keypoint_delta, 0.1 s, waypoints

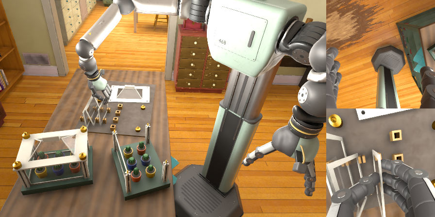R -264 732 995, 20 97 15, 97 -19 -12, 0, tips 0 -9 144, 23 7 146, 0 7 146, -23 6 146. L 320 469 365, 1 100 0, -91 0 41, 126, tips 0 76 145, 23 -74 147, 0 -74 147, -23 -74 147. Base. Camera 847, 4 61 79, 100 -6 0

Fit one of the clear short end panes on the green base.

R500452500502501498502501498t500517491i500492496m500491496r500490495 L500500500501499502499500499 B500500500
